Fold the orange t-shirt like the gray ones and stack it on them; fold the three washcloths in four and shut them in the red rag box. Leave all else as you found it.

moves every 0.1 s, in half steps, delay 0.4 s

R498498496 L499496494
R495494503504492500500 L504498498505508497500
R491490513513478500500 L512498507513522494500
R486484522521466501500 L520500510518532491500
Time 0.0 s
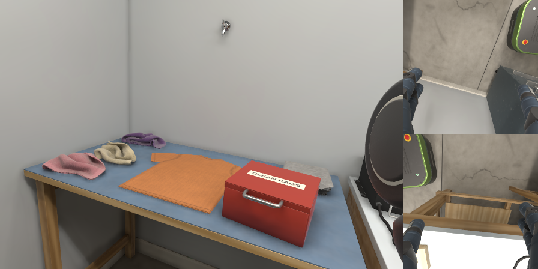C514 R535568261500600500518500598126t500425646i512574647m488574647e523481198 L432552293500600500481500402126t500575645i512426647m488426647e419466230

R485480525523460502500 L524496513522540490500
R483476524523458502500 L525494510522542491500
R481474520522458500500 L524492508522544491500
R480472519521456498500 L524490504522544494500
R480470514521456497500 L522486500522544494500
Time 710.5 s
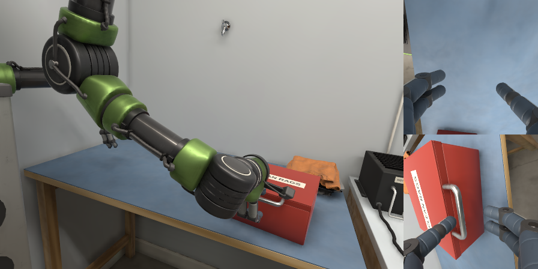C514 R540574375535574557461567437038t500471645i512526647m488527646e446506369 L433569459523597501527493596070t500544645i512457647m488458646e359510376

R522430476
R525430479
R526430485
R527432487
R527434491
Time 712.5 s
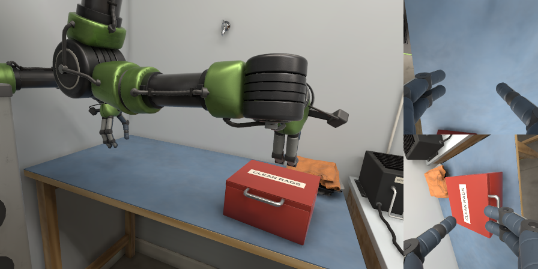C514 R551539367534575557461567436038t500471645i512526647m488527646e450508367 L433569459523597501527493596070t500544645i512457647m488458646e359510376

hold
hold
hold
hold
hold
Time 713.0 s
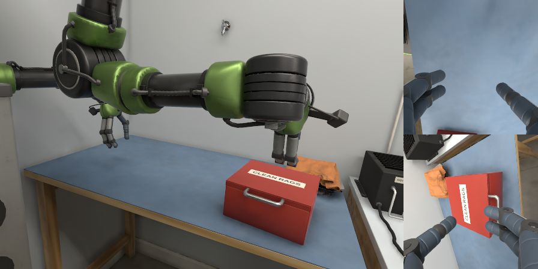C514 R551539367534575557461567436038t500471645i512526647m488527646e450508367 L433569459523597501527493596070t500544645i512457647m488458646e359510376

done
